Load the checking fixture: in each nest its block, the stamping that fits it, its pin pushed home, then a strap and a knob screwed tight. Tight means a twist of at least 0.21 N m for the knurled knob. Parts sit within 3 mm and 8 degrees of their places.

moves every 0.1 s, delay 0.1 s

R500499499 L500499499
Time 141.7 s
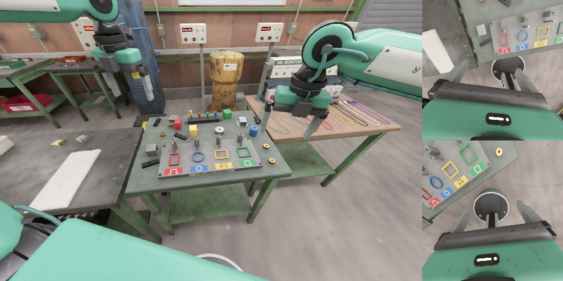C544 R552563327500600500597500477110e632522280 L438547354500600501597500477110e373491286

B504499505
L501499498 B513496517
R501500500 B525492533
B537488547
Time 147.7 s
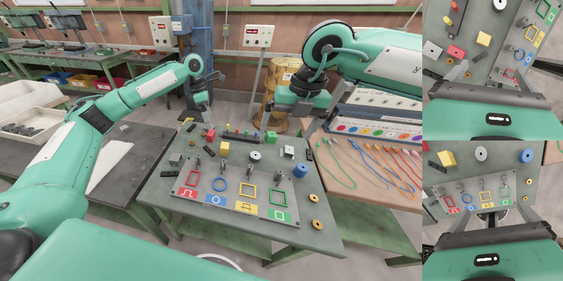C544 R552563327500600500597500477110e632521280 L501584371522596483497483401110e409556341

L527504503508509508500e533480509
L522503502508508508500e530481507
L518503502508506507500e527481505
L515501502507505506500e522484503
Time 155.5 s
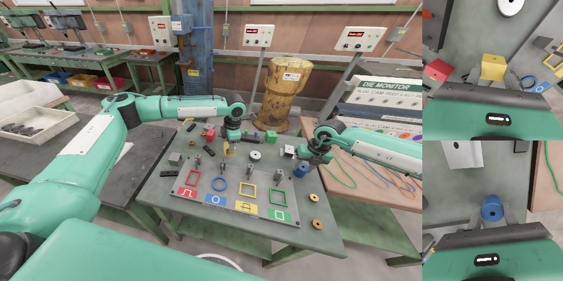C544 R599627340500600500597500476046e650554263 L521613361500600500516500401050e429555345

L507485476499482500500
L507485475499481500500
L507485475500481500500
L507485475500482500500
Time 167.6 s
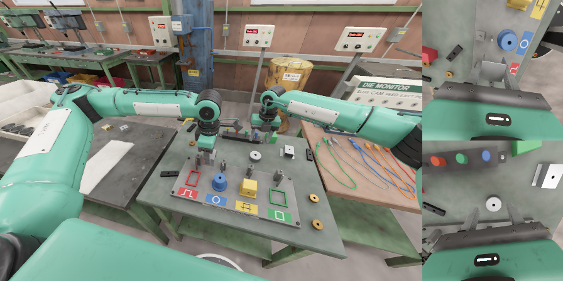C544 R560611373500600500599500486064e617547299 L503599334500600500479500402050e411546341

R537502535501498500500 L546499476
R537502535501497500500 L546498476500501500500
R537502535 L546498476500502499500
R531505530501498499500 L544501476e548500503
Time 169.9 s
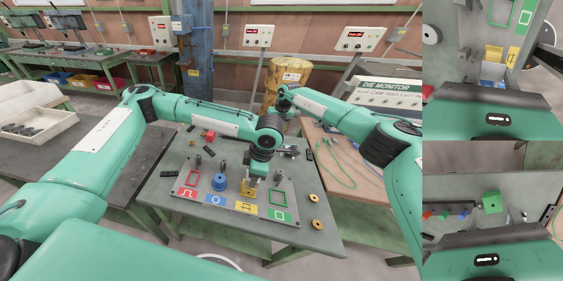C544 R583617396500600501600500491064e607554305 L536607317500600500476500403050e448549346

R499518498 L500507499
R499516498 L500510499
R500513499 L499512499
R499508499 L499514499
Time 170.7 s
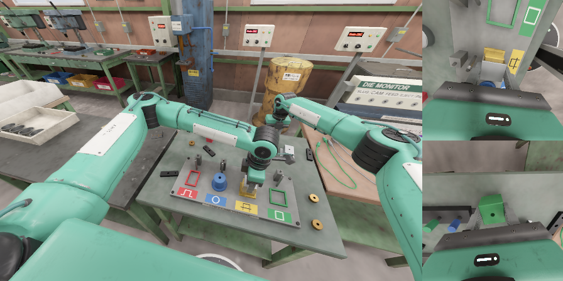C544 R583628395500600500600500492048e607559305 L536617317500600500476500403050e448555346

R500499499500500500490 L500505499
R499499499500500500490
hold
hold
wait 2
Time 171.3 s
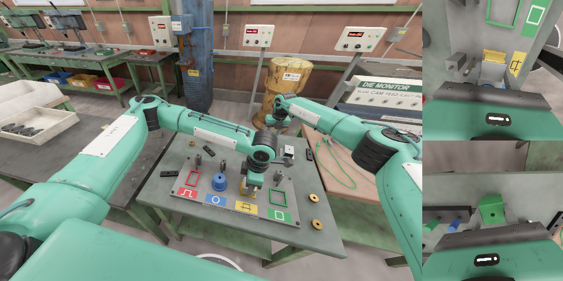C544 R583628396500600500600500492048e606559305 L536620317500600500476500403050e448557346

L499500499501500500510
hold
hold
hold
R499492496 L499495499
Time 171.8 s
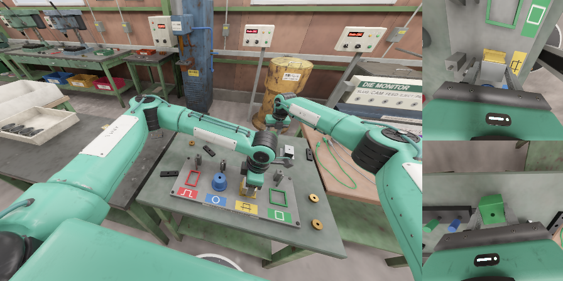C544 R583628396500600500600500492048e606559305 L536620317500600501476501403060e448557346

R498481492 L500488499
R496473481500501500500 L499479500500499500500
R492473463500502500500e532482482 L498469502500498500500
R489477451500503500500 L495469507500496500500
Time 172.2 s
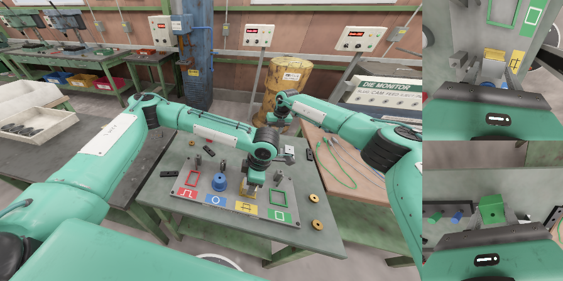C544 R582622391500600500600500492048e611555302 L536616317500600500477500403060e448554345

R488478447500503500500 L492478514500492500500
R488480448499503500500 L489489523500488500500
R487480449499503500500 L486497531500485500500
R487480449499503500500 L483502534500483500489
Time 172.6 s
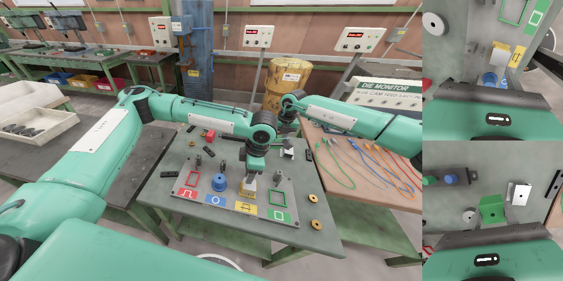C544 R577614370500600501599500487048e627550291 L533607324500600500488500401060e443550346

R488479448e520488478 L482504534500482500500e480501499
R488479448500502500500e518487478 L483505535500482500500e481500499
R488479448500503500500e516489479 L484504535500482500500
R487479449499503500500e514491481 L483504535501482500500
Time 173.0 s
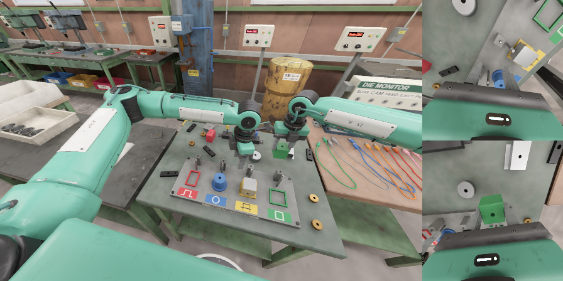C544 R572604346500600501599500483048e639542278 L525608341500600500519500402049e431549346

R487479449499503500500e512490482 L483504535501482500500
R488482451499503500500e511491483 L483504535500482500500
R489487455500503500500e510496485 L483504534500482500500
R490495460e508499488 L484505534501482500500
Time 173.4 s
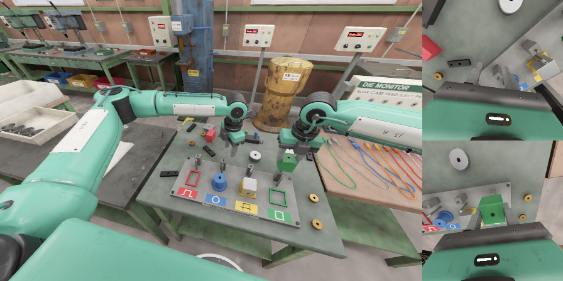C544 R568598327500600501598500479048e643539272 L519610355500600500542500409049e426550345

R492503467499502500500e506502492 L484505535501482500500
R494512475e505506495 L483504535500482500500
R495521483e504510498 L483504535500482500500
R497528489e500514502 L484505535501482500500
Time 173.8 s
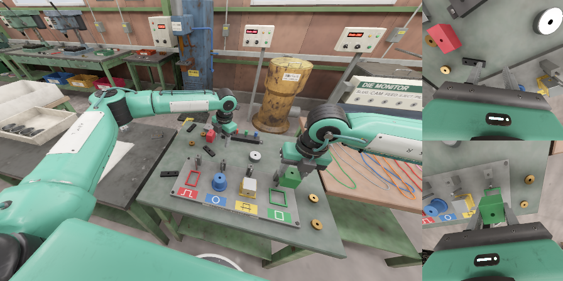C544 R564601312500600500597500476048e646541268 L511613373500600500568500426049e422552345

R498533495e501518503 L484504535501482500500
R499530498e499515504 L484504534500482500500
R499519499e499510503 L484504533500483500500
R499509499e499505502 L486503529501485500500
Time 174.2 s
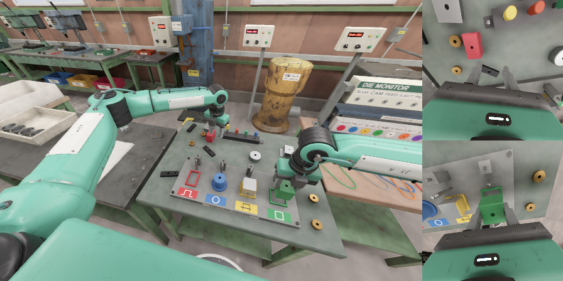C544 R564614310500600500597500477048e646547269 L504615387500600500583500445049e421553344

L488502524501487500500
L491501517501490500500
L494501510500494500500
L497500505500497500500
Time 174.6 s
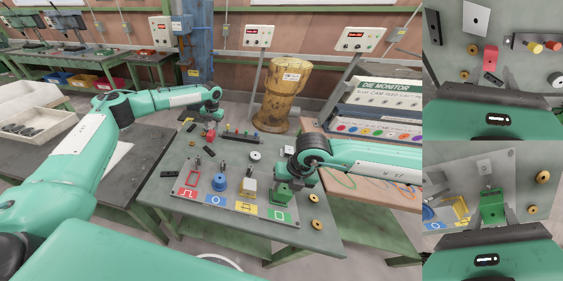C544 R564616310500600500597500477048e646548269 L499616398500600500593500463049e423554345

hold
hold
hold
hold
R500500499 L498506499
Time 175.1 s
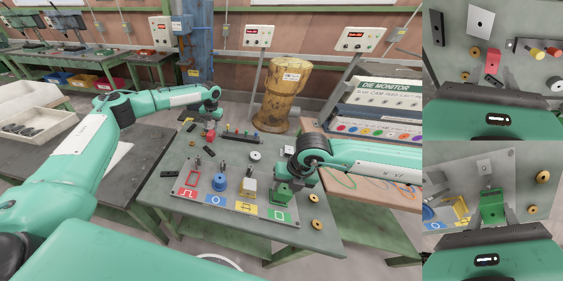C544 R564616310500600500597500477048e646548269 L499616399500600500594500465049e423555345

R500502499501501500500 L498514498
R499504500 L498518498
R499506500 L499518498
R499508500 L499514498
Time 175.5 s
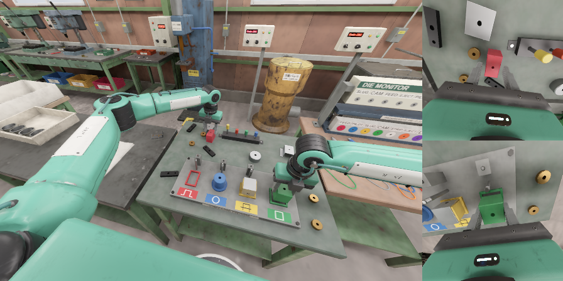C544 R564618310500600501597500476048e646549269 L498623399500600500594500465049e423559344

R499508499 L500508499500500500460
R500506499 L500503499500500500460
R500504499 L500500499501500500460
L499499499501500500490
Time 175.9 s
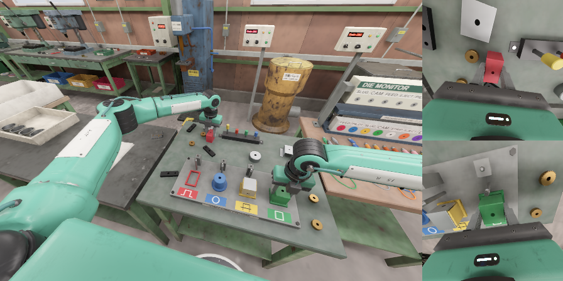C544 R564622310500600501597500476048e646551269 L498626399500600500594500465034e423560344

L499499499500500500490
R499498499 L499499499500500500490
hold
hold
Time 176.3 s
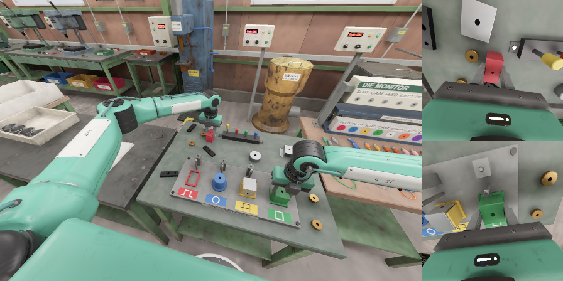C544 R564623310500600501597500476048e646551269 L498626399500600500594500465034e423560344

hold
R499499499500499501510
hold
R500499499500500500500
hold
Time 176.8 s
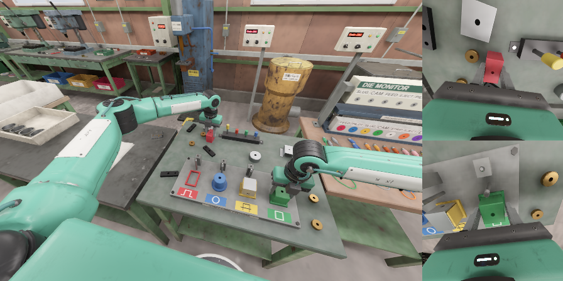C544 R564623310499600501597501477058e646552269 L498626399500600500594500465034e423560344

R499496499 L499493497
R499489499 L498480493
R499478499e499497500 L495470482e486484498
R500468500e499483499 L490467466500498500500e474482496
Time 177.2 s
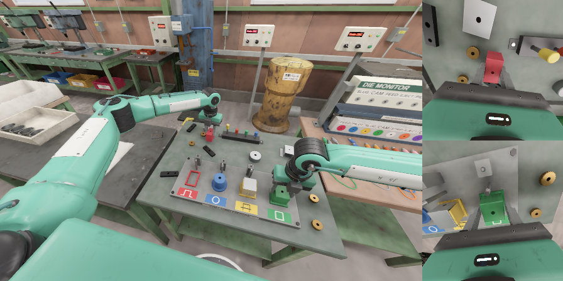C544 R564619310499600501597501476058e646550268 L498621396500600500594500465034e422558344

R498466505e499485501 L487468455e470485493
R496471513e494484507 L486469452500498500500e469487492
R495482522500500500514 L486471453499497500500e473489491
R494492532 L487470453499497500500e474487490
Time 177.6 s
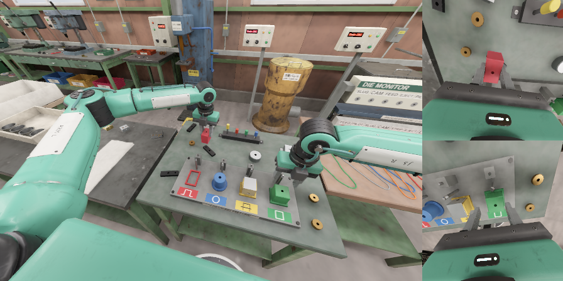C544 R563606314499600501597501476058e646544270 L493609378500600501595501468034e409551341

R493503539 L487471453499498500500e477486490
R491511546 L487470453499498500500e479487490
R490515549 L487470453500498500500e481487490
R490517551 L487472453500498500500e483488490
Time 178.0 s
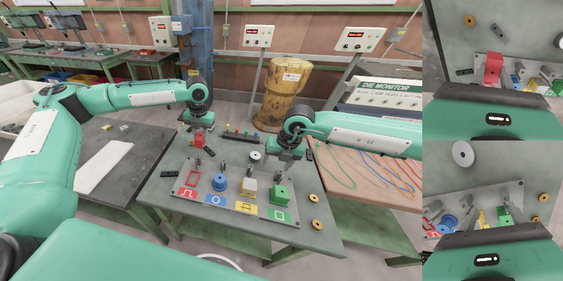C544 R559609333499600500597501476072e638544279 L487597358500600501596500472034e398545336

R490517551500500500500 L488476455499498500500e485490491
R490517551 L489483460499498500500e487493492
R492519545 L491493466500498500500e492496494
R494522533 L493501472
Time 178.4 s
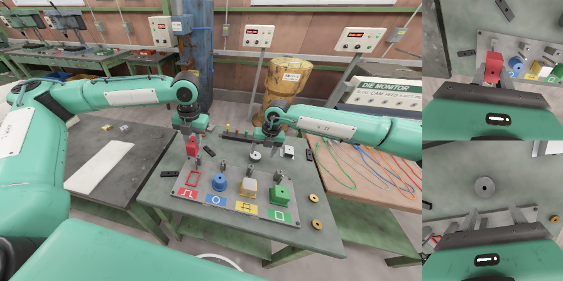C544 R555618357500600499597500476072e624549295 L482589338500600501597500475034e390540331

R497518519 L495510478499499500500
R499508507 L497519483
L498527488500499500500
L499535493
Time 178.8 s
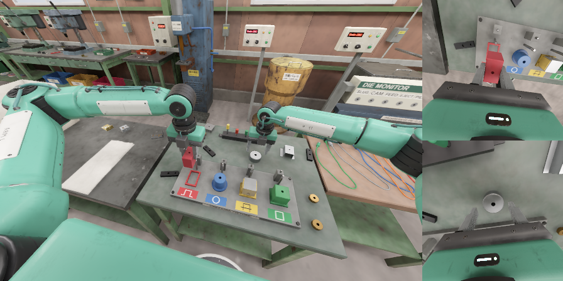C544 R554623363500600500597500476072e620552298 L480597331500600500597500476034e387544330

L500538497
L500535499e503517502
L500526499e501511501
L500516498e503508501
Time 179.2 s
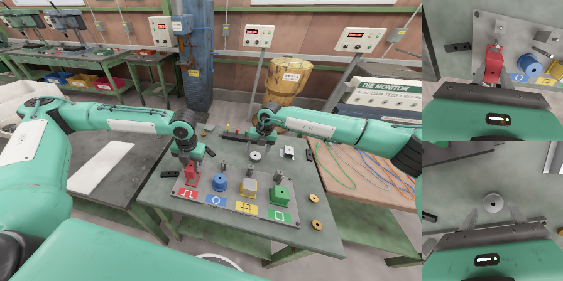C544 R554623363500600500597500476072e620552297 L480614331500600500597500476034e387552331

L501508498e502505501
hold
hold
hold
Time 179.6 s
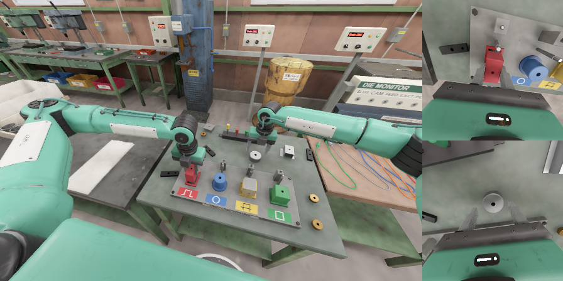C544 R554623363500600500597500476072e620552297 L480616331500600500597500476034e387553331

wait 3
R501500499 L501498499
hold
hold
R501499498
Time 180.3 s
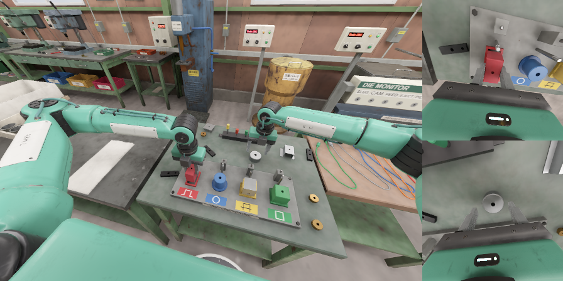C544 R554623363500600500597500476072e620552297 L480616331500600500597500476034e388553331

hold
R500500499
R500506499 L500499499
R501514498 L500501499
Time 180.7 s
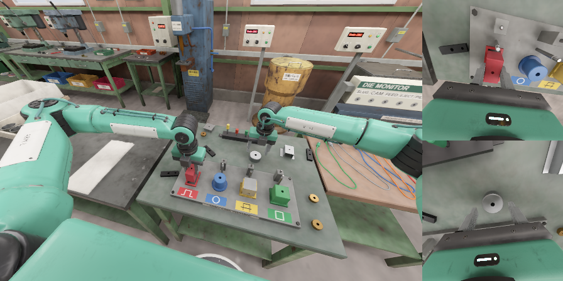C544 R554624362500600500597500476072e620553297 L480616331500600500597500476034e388553331

R501518499 L501503499
R501518499 L501505499
R500514499 L500507498
R500508499500500500460 L500508498
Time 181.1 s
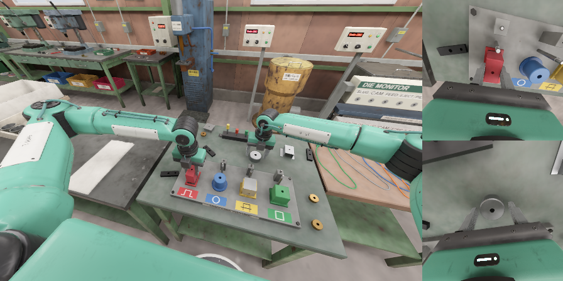C544 R554632362500600500597500476072e620557298 L480619331500600500597500476034e388554331

R500503499500500500460 L500506499
R500501498500500500460 L500504499
R501500498500500500490
R501500499500500500490
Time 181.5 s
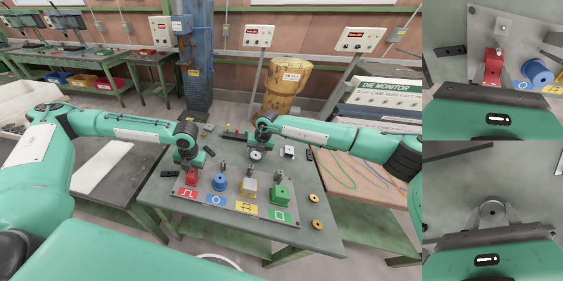C544 R554633362499600500597500476055e620557298 L480621331500600500597500476034e388556331

R500500499500500500490
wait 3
L501500499500500500510
hold
hold
